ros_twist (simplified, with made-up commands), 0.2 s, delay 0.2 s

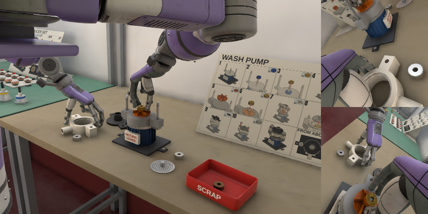R 470 1 130, 0 0 -100, 10 100 0, 29, tips 14 25 124, 24 69 126, 6 69 125, -10 40 66. L 417 223 27, 1 1 -100, -57 82 0, 96, tips 15 12 123, 24 -105 124, 6 -107 126, -10 -40 66. Base. Camera -167 -525 416, 77 55 -33, 59 -81 3

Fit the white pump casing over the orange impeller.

right_twist: {linear: {x: -0.002, y: 0.000, z: 0.002}, angular: {x: 0.01, y: 0.01, z: 2.02}}
right_gripper: {position: 0.029}
right_thumb: {thumb_x: 0.000, thumb_y: 0.000, thumb_z: 0.000}
right_index: {index_x: 0.000, index_y: 0.000, index_z: 0.000}
right_middle: {middle_x: 0.000, middle_y: 0.000, middle_z: 0.000}
right_ring: {ring_x: 0.000, ring_y: 0.000, ring_z: 0.000}
left_twist: {linear: {x: 0.000, y: 0.000, z: 0.000}, angular: {x: 0.00, y: 0.00, z: 0.00}}
left_gripper: {position: 0.096}
left_thumb: {thumb_x: 0.000, thumb_y: 0.000, thumb_z: 0.000}
left_index: {index_x: 0.000, index_y: 0.000, index_z: 0.000}
left_middle: {middle_x: 0.000, middle_y: 0.000, middle_z: 0.000}
left_ring: {ring_x: 0.000, ring_y: 0.000, ring_z: 0.000}
cmd_vel: {linear: {x: 0.000, y: 0.000}, angular: {z: 0.00}}
